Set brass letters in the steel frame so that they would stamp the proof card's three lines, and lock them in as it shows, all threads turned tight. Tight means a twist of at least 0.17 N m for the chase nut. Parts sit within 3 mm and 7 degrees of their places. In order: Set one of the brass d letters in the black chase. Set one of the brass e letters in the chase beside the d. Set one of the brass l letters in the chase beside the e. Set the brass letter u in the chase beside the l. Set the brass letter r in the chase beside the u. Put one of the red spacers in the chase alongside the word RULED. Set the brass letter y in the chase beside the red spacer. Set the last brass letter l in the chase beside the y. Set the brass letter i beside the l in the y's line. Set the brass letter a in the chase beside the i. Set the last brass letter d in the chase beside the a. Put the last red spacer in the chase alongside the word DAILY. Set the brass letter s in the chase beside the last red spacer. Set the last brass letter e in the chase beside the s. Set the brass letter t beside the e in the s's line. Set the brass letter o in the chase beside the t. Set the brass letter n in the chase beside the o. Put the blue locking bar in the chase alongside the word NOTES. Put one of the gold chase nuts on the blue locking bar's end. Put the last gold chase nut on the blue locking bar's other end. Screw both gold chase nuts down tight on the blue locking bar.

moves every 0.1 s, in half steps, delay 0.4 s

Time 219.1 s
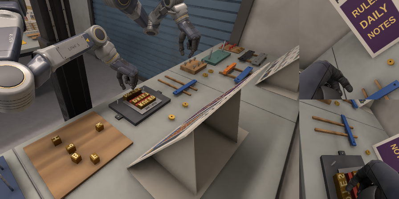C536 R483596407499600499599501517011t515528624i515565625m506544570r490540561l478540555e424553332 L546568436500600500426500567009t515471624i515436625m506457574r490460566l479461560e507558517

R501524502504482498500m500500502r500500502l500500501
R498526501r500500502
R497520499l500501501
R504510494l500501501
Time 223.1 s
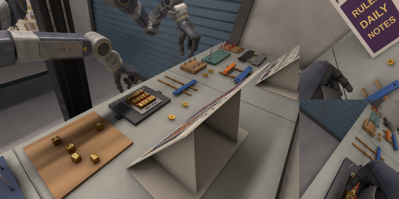C536 R480592399500600500567500574012t515527624i515566625m506543574r490540566l479539559e415528320 L546568436500600500426500567009t515471624i515436625m506457574r490460566l479461560e507558517

Lt500503501i499496501
Lt500514502i499485502
Lt500528501i499471501
Lt500533499i499470499
Lt501524498i501478497
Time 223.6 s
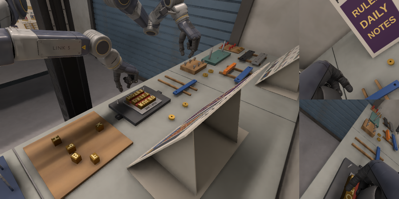C536 R480592399500600500567500574012t515527624i515566625m506543574r490540566l479539559e414527320 L546568436500600500426500567009t515471624i515436625m506457574r490460566l479461560e507558517

Lt500515497i501487497
Lt500507498
hold
hold
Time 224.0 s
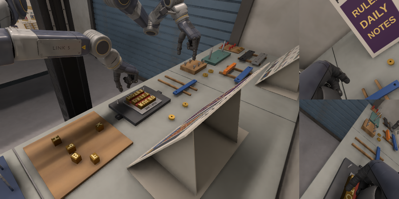C536 R480592399500600500567500574012t515527624i515566625m506543574r490540566l479539559e414527320 L546568436500600500426500567049t515497626i514408627m506457575r490460566l479461560e507558517

Rt500498501i500504501
Rt500487502i499516502
Rt500473502i499529501
Rt500466498i500533497
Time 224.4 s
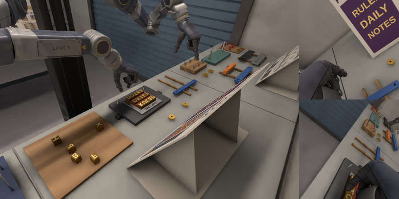C536 R480592399500600500567500574012t515527624i515566625m506543574r490540566l479539559e414527320 L546568436500600500426500567071t515512623i515395624m506457575r490460566l479461560e507558517

Rt500474496i501523496
hold
hold
hold
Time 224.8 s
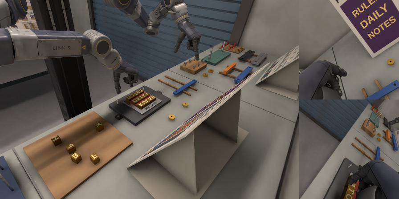C536 R480592399500600500567500574044t514507627i514589628m506543574r490540566l479539559e414527320 L546568436500600500426500567071t515512623i515395624m506457575r490460566l479461560e507558517

R500500500500502500500t500502500i500499500 L498500501t500497501i500501500
R519500507501510502500t500514502i500491502 L506510504499500503500t500487501i500509501
R542498513504524503500t501516500i500488502e542504513 L518522509495500504500t500485501i500512502e485510505
R572498521507544506500t501514495i500485496 L528534513492500506500t500488499i500515496
R593500529510562506500t500511488i500489493 L536542516490502507500t500492494i500513490
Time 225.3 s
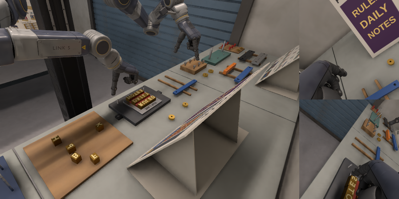C536 R480592399500600500567500574071t514488623i515605624m506543574r490540566l479539559e414527320 L546568436500600500426500567071t515512623i515395624m506457575r490460566l479461560e507558517

R601500532512576507500t501511484i501489485 L535544517491502509500t501490487i501513483
R603500531515586504500t501510488i501489486e579548560 L532542516491500509500t501490484i501510487
R600500528516588501500t501512493i501489490e576546568 L527540514490500507500t500491488i501510493
R592500527515584499500t500506499i500499500e573540574 L523542511490502507500t500492495i500502500
